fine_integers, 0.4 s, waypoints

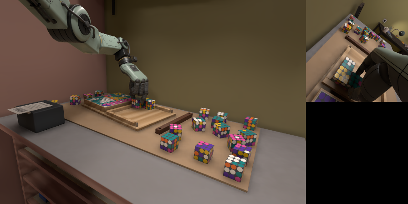R 715 -108 64, -1 1 -100, -46 -89 -1, 21, tips 19 28 148, 20 82 150, 8 54 76, -13 51 67. Base. Camera -70 -377 296, 93 23 -28, 25 -97 4
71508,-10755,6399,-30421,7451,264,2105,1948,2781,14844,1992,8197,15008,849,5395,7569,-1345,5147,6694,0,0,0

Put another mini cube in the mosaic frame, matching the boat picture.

71736,-10654,5825,-30410,7437,216,2356,1913,2593,14833,1984,8381,15010,847,5404,7591,-1343,5150,6686,1,0,2
